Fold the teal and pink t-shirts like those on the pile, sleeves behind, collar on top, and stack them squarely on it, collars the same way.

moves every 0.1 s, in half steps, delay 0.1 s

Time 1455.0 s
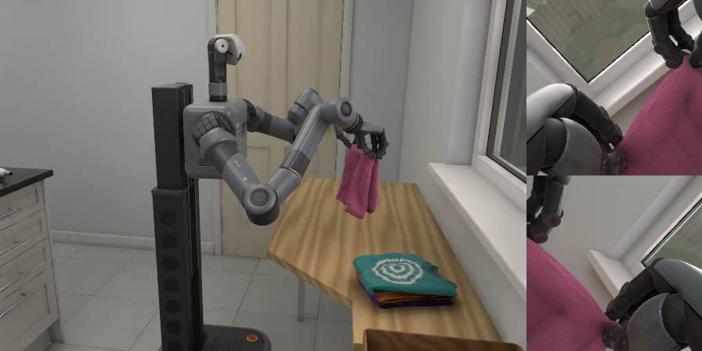C515 R587571597528595517582467547000t518545620i525560625m506559625r487551621e499592537 L579569635532595494407533517001t518458621i525440625m506440626r487449621e541577721

R516484497503490493500 L503486493499490494500e512484486
R516488497503490495500 L503488491499492494500
R514488498503490495500 L503488493499492494500
R512490498503492495500 L503492495499492496500
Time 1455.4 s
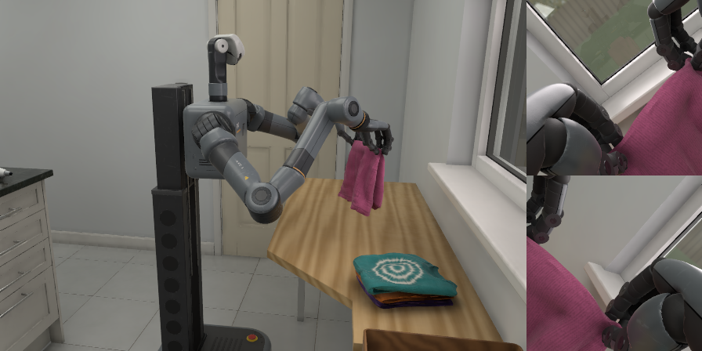C515 R591567597531593521576463553000t518545620i525560625m506559625r487551621e501591538 L580565633537593496408538509001t518457621i525440625m506440626r487449621e544574718

R510492498503494495500 L503492495501492496500
R510494498504494497500 L501494496501494496500
R506496497502496498500 L500496498
L500498500
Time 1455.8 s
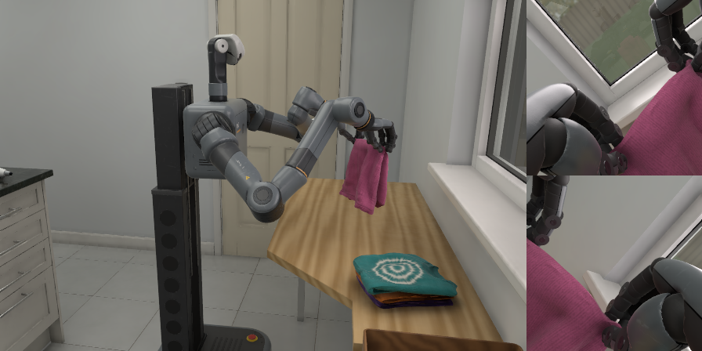C515 R593566597532591525572459556000t518545620i525560625m506559625r487551621e502590539 L581564632540591499409540504001t517457621i525440625m506440626r487449621e545572714

hold
hold
hold
hold
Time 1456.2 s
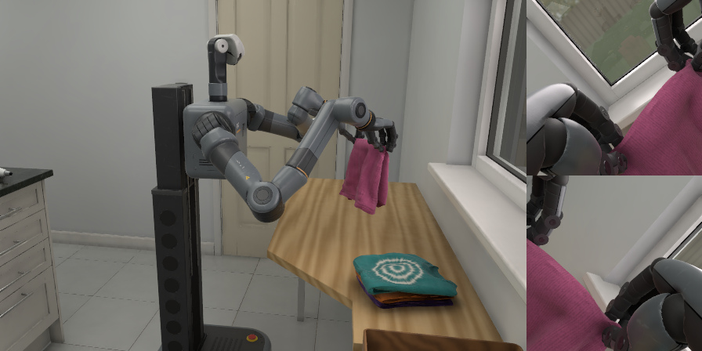C515 R594566597532591525572459556000t518545620i525560625m506559625r487551621e502590539 L581563632541591499409541504001t517457621i525440625m506440626r487449621e545572714

hold
hold
hold
hold
hold
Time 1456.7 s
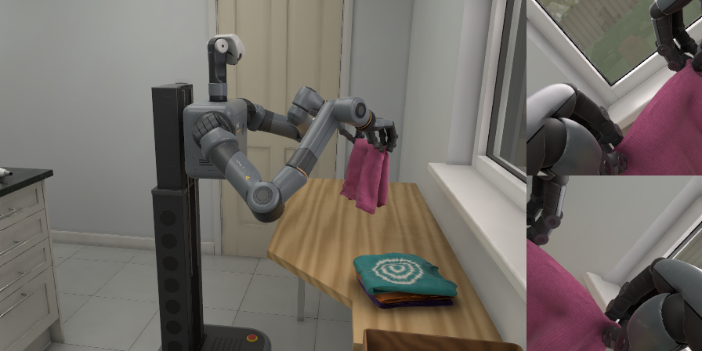C515 R594566596532591525572459556000t518545620i525560625m506559625r487551621e502590539 L581563632541591499409541504001t517457621i525440625m506440626r487449621e545572714

hold
hold
B501500498
B503500490
B508500476
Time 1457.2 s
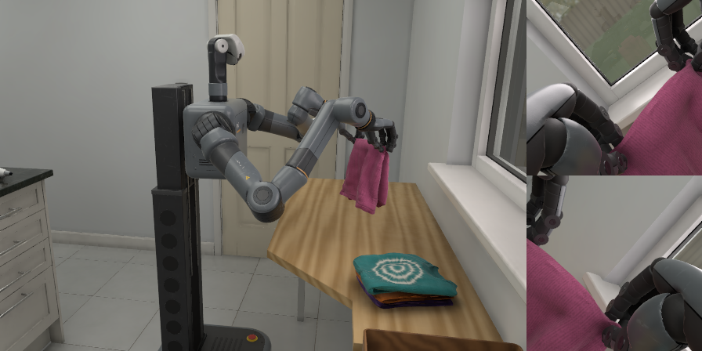C515 R594566596532591525572459556000t518545620i525560625m506559625r487551621e502590538 L581563632541591499409541504001t517457621i525440625m506440626r487449621e545572714

B513500460
L503502493 B517499448
R501502494 B520499438
R499500494 B522499432
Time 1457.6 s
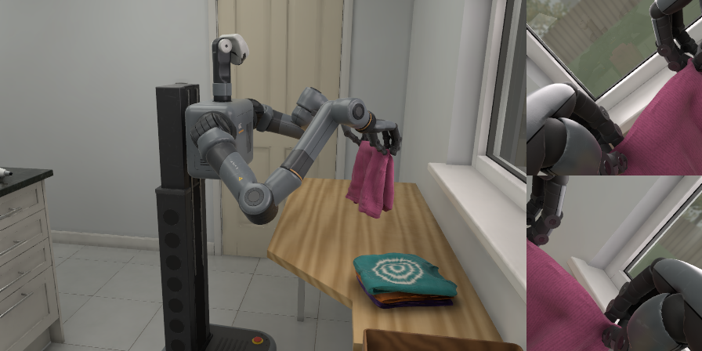C515 R593565581535591521577459548000t518545620i525560625m506559625r487551621e496590533 L584564618540591494410541513001t518457621i525440625m506440626r487449621e557572703

L498498498 B524498428
B524498426
B524498428
Rm500486494 B522498434
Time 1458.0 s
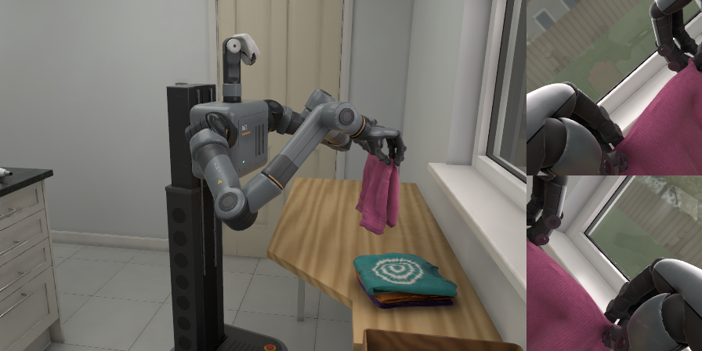C515 R586565548539591514586459531000t518545620i525560625m506559625r487551621e481590523 L585563586538591486415541533001t518457621i525440625m506440626r487449621e578572675

B520499440
B517499449
L499498504 B514499460
R501498504 B509499473
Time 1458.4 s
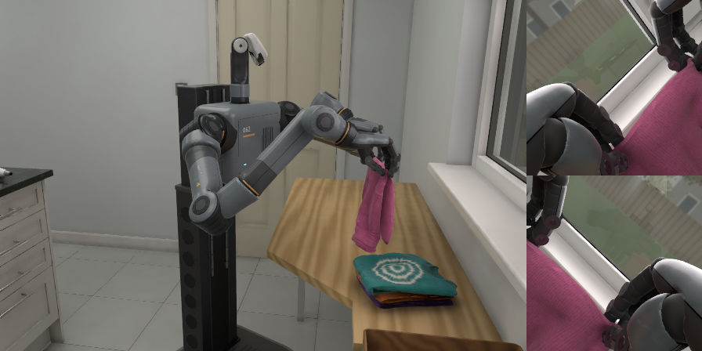C515 R575566522541591506590459514000t517544620i525560625m506559625r487551621e467590517 L581564560535591479422541548001t518457621i525440625m506440626r487449621e590572649

L501498504 B504500488
R501498506 L501498506
L499498508498500500500
hold
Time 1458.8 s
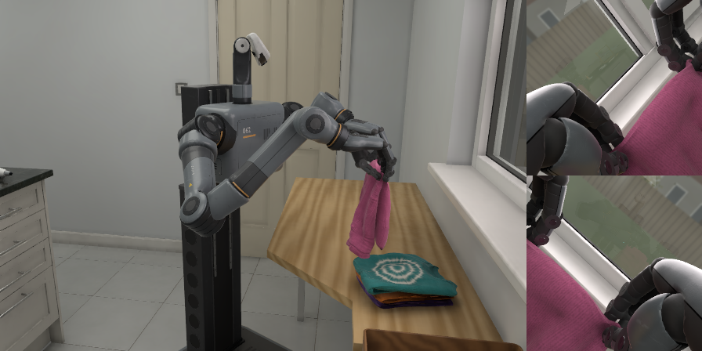C515 R571566516541591504591459509000t517544620i525560625m506559625r487551621e463590516 L579564553534591478425541552001t518457621i525440625m506440626r487449621e593572641

hold
hold
hold
hold
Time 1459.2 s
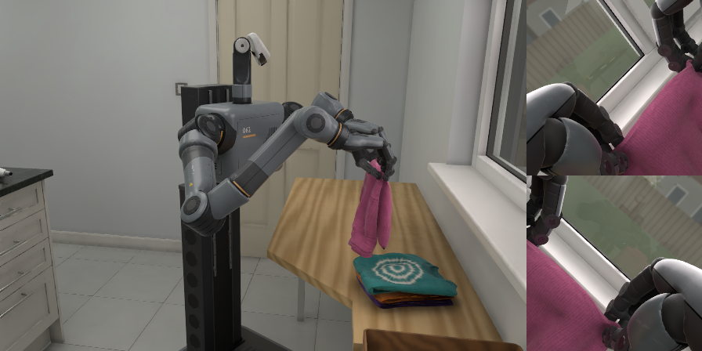C515 R571566516541591504591459510000t517544620i525560625m506559625r487551621e463590516 L579564553534591477425541551001t518457621i525440625m506440626r487449621e593572642

hold
hold
hold
hold
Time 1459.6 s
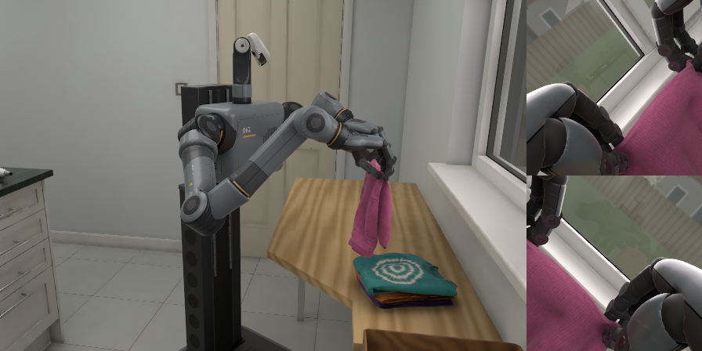C515 R571566516541591504591459510000t517544620i525560625m506559625r487551621e463590516 L579563554534591477425541551001t518457621i525440625m506440626r487449621e593572642

hold
hold
hold
hold
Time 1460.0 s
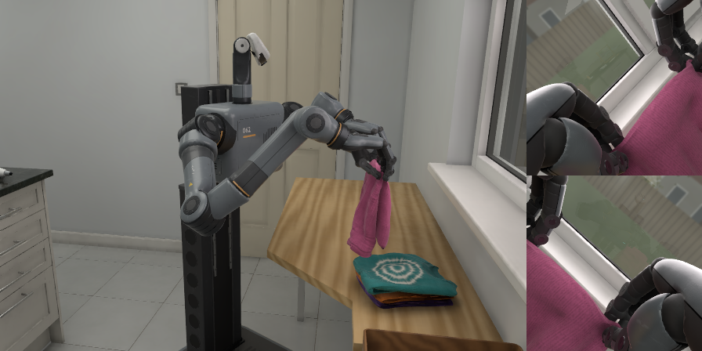C515 R571566516541591504591459510000t517544620i525560625m506559625r487551621e463590516 L579564553534591477425541551001t518457621i525440625m506440626r487449621e593572642

hold
hold
hold
hold
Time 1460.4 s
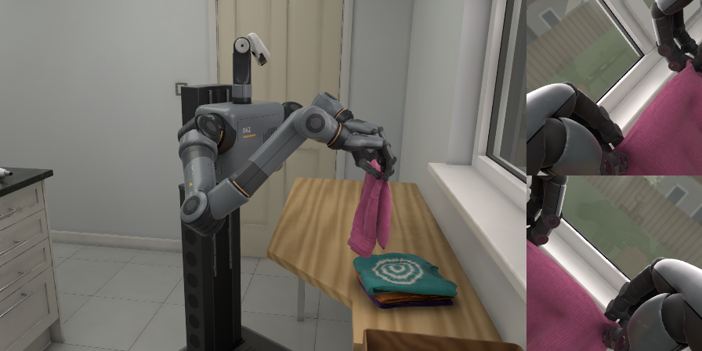C515 R571566516541591504591459509000t517544620i525560625m506559625r487551621e463590516 L579564553534591477425541552001t518457621i525440625m506440626r487449621e593572642

R500500502 L500500502
hold
hold
hold
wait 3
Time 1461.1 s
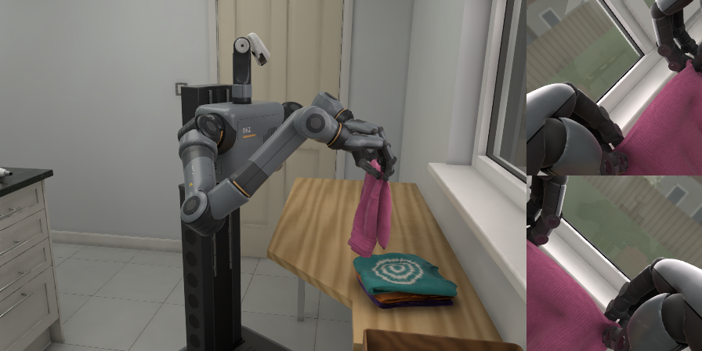C515 R571566516541591504591459510000t517544620i525560625m506559625r487551621e463591516 L579564554534591477425541551001t518457621i525440625m506440626r487449621e593572642

hold
R506498497500498498500 L504500497500498498500
R513498494 L508500497
R519500491502496498500 L511500494498496498500
R521502492501496496500 L515500495497496496500
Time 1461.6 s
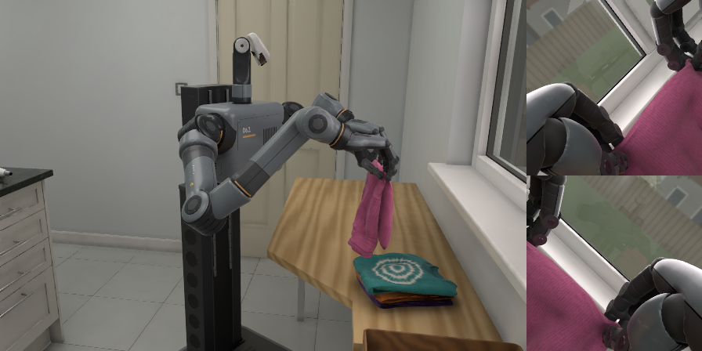C515 R573565515542591505590458511000t517544620i525560625m506559625r487551621e464590516 L580564553535591477424542550001t518457621i525440625m506440626r487449621e593572642

R523500492499496496500 L515500495497496496500
R525498492499494496500 L517500495497494496500
R529500491501494494500 L519500493497494496500
R532502488501494494500 L521500492497494496500
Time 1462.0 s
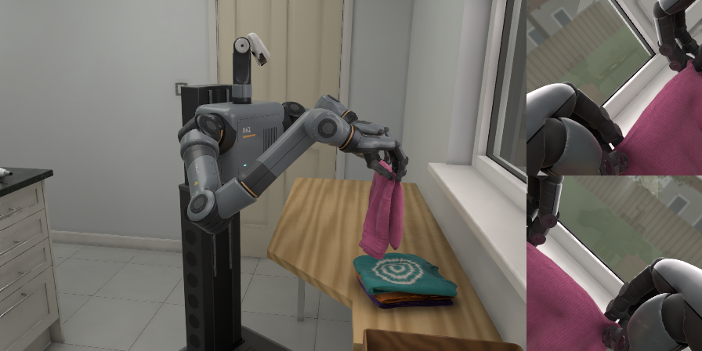C515 R579566514544589507588455514000t517544620i525560625m506559625r487551621e467589516 L584564552538589477423545546001t518457621i525440625m506440626r487449621e593572642

R534500488501492494500 L523502492497492494500
R534500488501492494500 L523502492497492494500
R537500490501494494500 L525502492497492494500
R539500489501494494500 L527500493497492494500
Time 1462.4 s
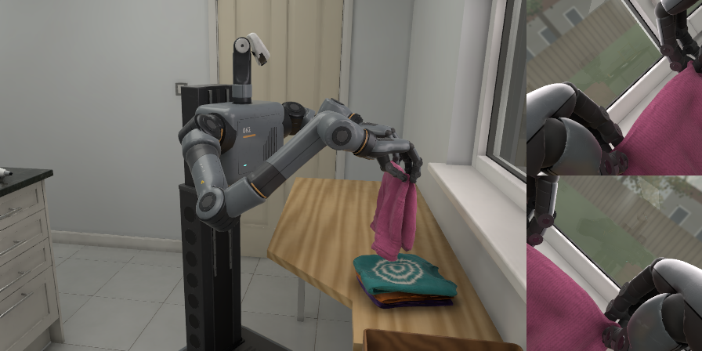C515 R587566511548587511585451519000t517544620i525560625m506559625r487551621e473588516 L590564550543588478422548541001t518457621i525440625m506440626r487449621e593571642

R539500489501492494500 L529500493497492494500
R539500491501492494500 L529502493497494494500
R541502491501492494500 L529504493497492494500e505492507
R541502491501492494500 L529502493497492494500
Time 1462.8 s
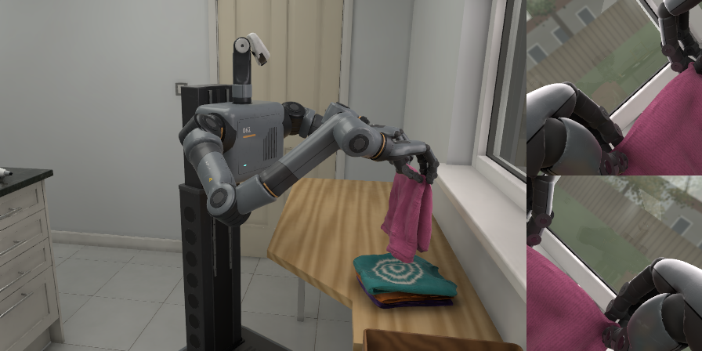C515 R596566509551585514582447523000t517545620i525560625m506559625r487551621e479585517 L596564548547585479422552535001t518457621i525439625m506440626r487449621e593571642

R539504491501494494500 L529504493497492494500
R539506491501494496500 L529508493497494494500
R537508492501494496500 L527510493497494494500
R537508494501494494500 L528510495499492494500
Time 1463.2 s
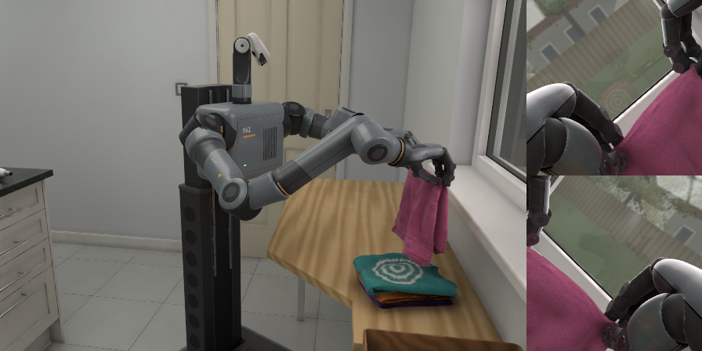C515 R605567508553583518578444527000t517545620i525560625m506559625r487551621e487582519 L603565547552583480423556530001t518457621i525439625m506440626r487449621e594570642

R535510494501494494500 L525510494499494494500
R532512495501494496500 L525512494497494496500
R530510495501494496500 L524512496497494496500
R528510497501496496500 L522510496499496496500
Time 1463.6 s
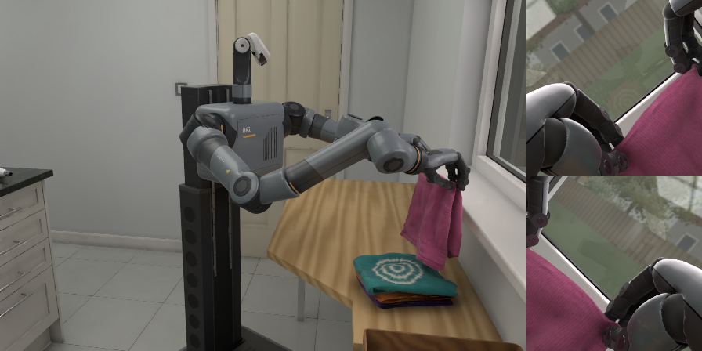C515 R612570507555581522575441530000t517545620i525560625m506559625r487551621e493578521 L609568546556581482423559525001t518457621i525439625m506440626r487449621e594570642

R524510496502496498500 L520510497499496496500
R522508496502496498500 L518510497
R520506497 L514508498500498498500
R516506499500498498500 L512506498500496498500
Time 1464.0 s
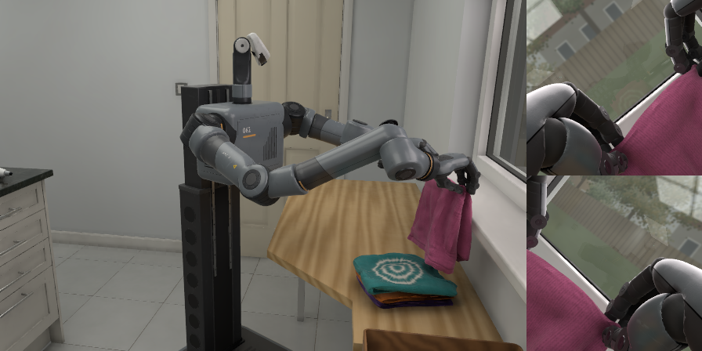C515 R618572506556579525573439532000t517545620i525560625m506559625r487551621e499574523 L614570545558580483424561523001t518457621i525439625m506440626r487449621e593571643

L506502499498498498500
hold
hold
hold
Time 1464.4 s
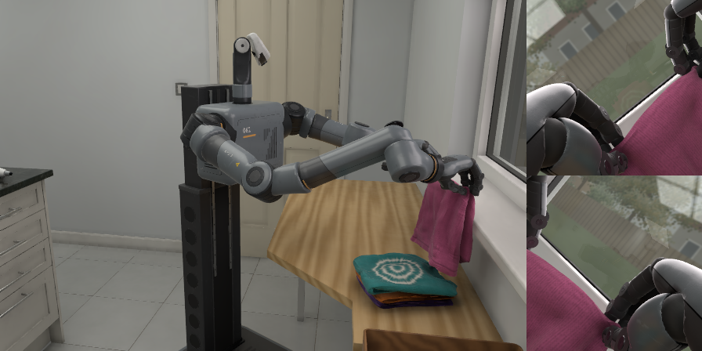C515 R619572506556579525572439532000t517545620i525560625m506559625r487551621e501572524 L615570545559579483424561522001t518457621i525439625m506440626r487449621e593571642

R500500500 L500500500
hold
hold
hold
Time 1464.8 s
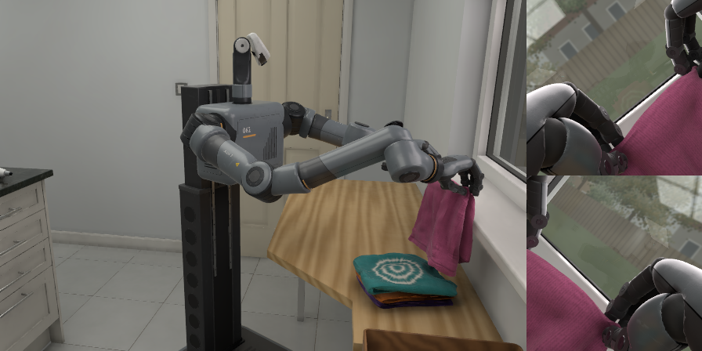C515 R619573506556579525572439532000t517545620i525560625m506559625r487551621e501572524 L615571545559579483424561522001t518457621i525439625m506440626r487449621e593571642

hold
hold
hold
hold
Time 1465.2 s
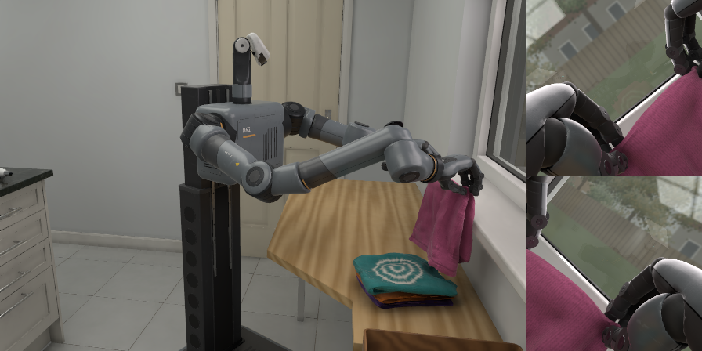C515 R619572506556579525572439532000t517545620i525560625m506559625r487551621e501572524 L615570545559579483424561522001t518457621i525439625m506440626r487449621e593571642

hold
hold
hold
hold
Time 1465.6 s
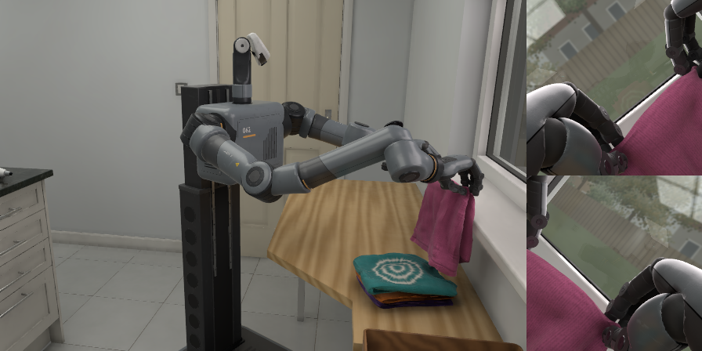C515 R619572506556579525572439532000t517545620i525560625m506559625r487551621e501572524 L615570545559579483424561522001t518457621i525439625m506440626r487449621e593571642

hold
hold
hold
hold
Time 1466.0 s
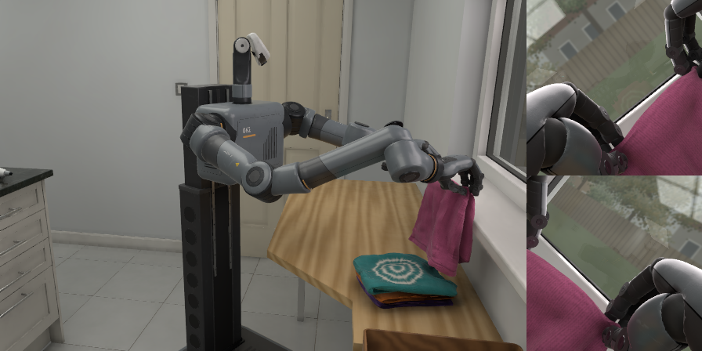C515 R619572506556579525572439532000t517545620i525560625m506559625r487551621e501572524 L615571545559579483424561522001t518457621i525439625m506440626r487449621e593571642

hold
hold
R502506500 L500506502
R502512500 L502512502e503496506
R502514502 L502516502e500500502
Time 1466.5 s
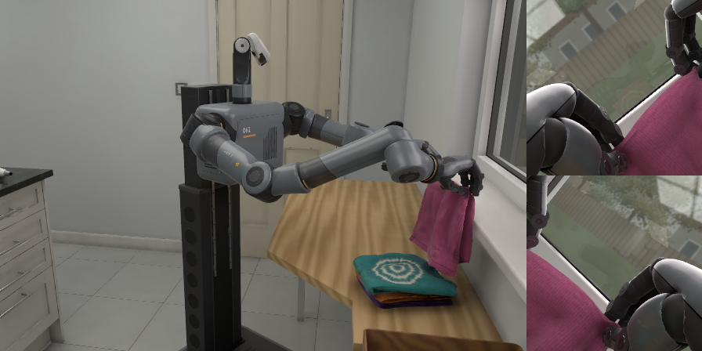C515 R620573506556579525572439532000t517545620i525560625m506559625r487551621e501572524 L615571545559579483424562522001t518457621i525439625m506440626r487449621e593571643

R502516502 L502516500e498506502
R502518500 L502518500502500500500
R502520500 L502518500
R502520500 L500520500
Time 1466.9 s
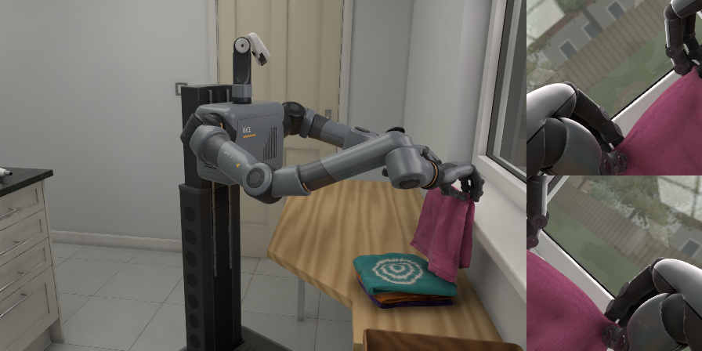C515 R620577506556579525572439532000t517545620i525560625m506559625r487551621e501573525 L616575545559579483424562522001t518457621i525439625m506440626r487449621e593572643

R500520502 L498520502
R496518501 L496520501
R492518499 L492518499
R483518495 L484518499
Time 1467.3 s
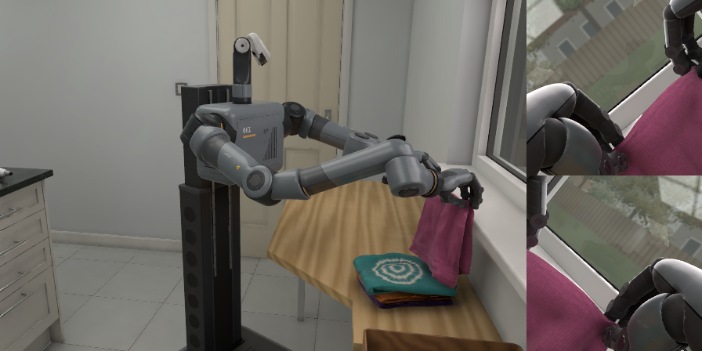C515 R620581506556579525572439532000t517545620i525560625m506559625r487551621e501575526 L615579545559579484424561522001t518457621i525439625m506440626r487449621e593574644

R475518494 L475518496
R471514495 L471514495
R471512495 L471510495
R471510495502498500500 L471510497e496502487
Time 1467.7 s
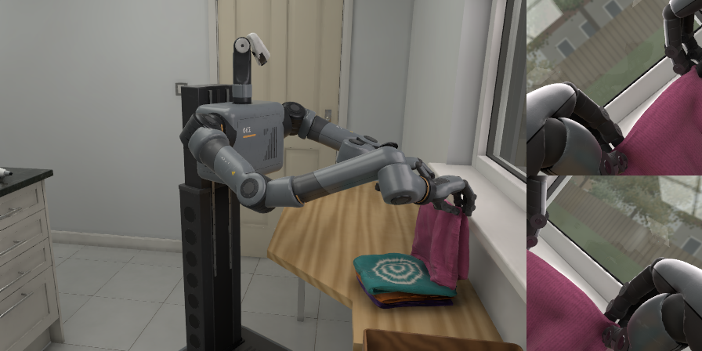C515 R616585505556579525572439532000t517545620i525560625m506559625r487551621e497580525 L611583544559579484424562522001t518457621i525439625m506440626r487449621e591576642

R469510495 L469510495
R469508495 L469508495
R468510493 L469508495
R468512493 L469512495
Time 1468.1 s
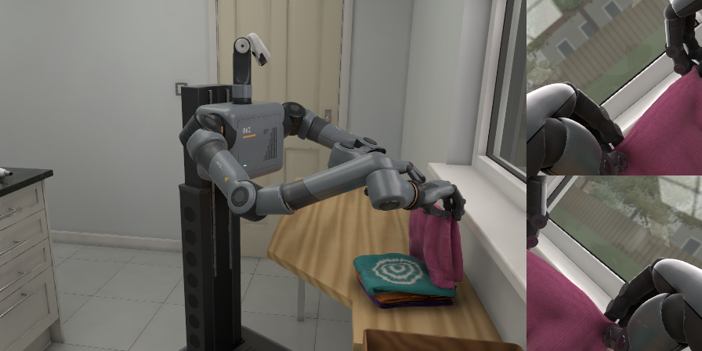C515 R609587504556579526572438532000t517545620i525560625m506559625r487551621e491585523 L604585543559579484424562522001t518457621i525439625m506440626r487449621e590578639

R471514495500500500500 L469514495
R473514497 L471514497
R473514495 L473514497
R473514495 L473516497
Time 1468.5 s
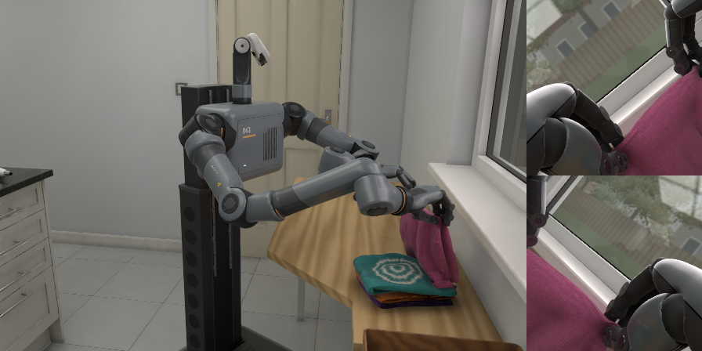C515 R602590503556579525572438532000t517545620i525560625m506559625r487551621e485590523 L598588541559579484424562522001t518457621i525439625m506440626r487449621e588580636

R475516496500500498500 L475516496500500498500
R477518496 L475516496
R477518494 L477516496
R477516496502500500500 L477518498500500498500
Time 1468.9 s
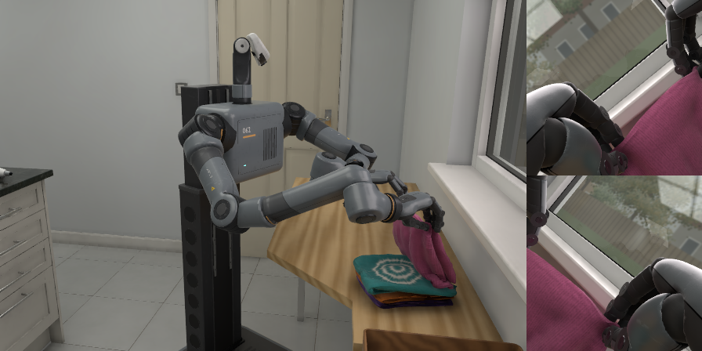C515 R597594502557578525571438532000t517545620i525560625m506559625r487551621e480594523 L592592540560578483425562522001t518457621i525439625m506440626r487449621e586582633

R479516498 L477518498e492504489
R481516497502498498500 L479516498e492504491
R481516497 L481514497498500498500e492506491
R483516497 L484514499
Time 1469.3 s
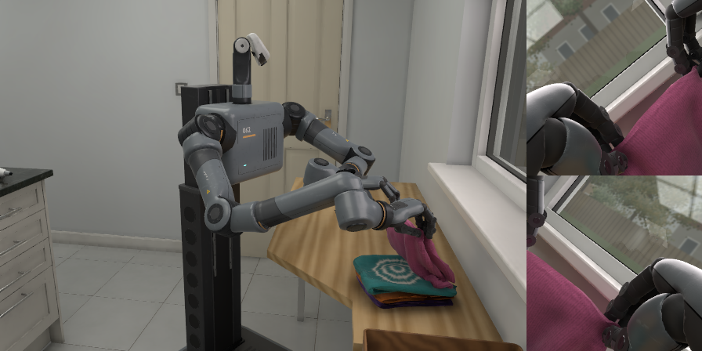C515 R592597501558577526571437532000t517545620i525560625m506559625r487551621e476596524 L588596539561578483425563522001t518457621i525439625m506440626r487449621e584584631

R485514496 L486514498
R487512498500500498500 L487514498
R487512498 L487512498
R489510498 L490510500500500498500
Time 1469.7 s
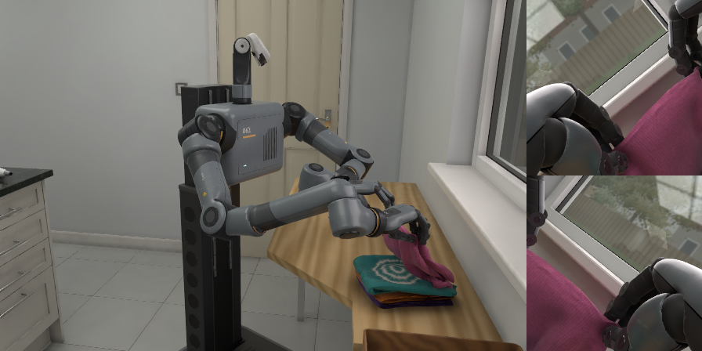C515 R589601500558577526570436532000t517545620i525560625m506559625r487551621e474599524 L584599539561577483426564521001t518457621i525439625m506440626r487449621e582586630

R492510499502500500500 L492508499
L496506499
L498502500
hold
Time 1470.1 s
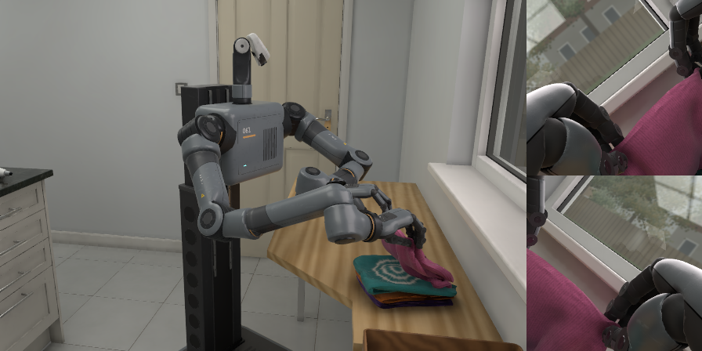C515 R587603500559576527570436531000t517545620i525560625m506559625r487551621e472600525 L583601538562576483426564521001t518457621i525439625m506440626r487449621e581587629

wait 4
L500498502
hold
hold
hold
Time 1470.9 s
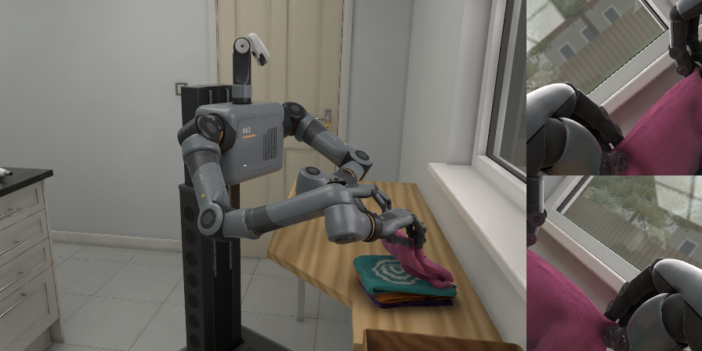C515 R587603500559576527570436531000t517545620i525560625m506559625r487551621e472600525 L583601538562577483426564521001t518457621i525439625m506440626r487449621e581587629

R493502497 L494502499
R487504496 L487504498
R483506497 L483506497
R481508495 L479508498
R479512496498500500500 L477512498
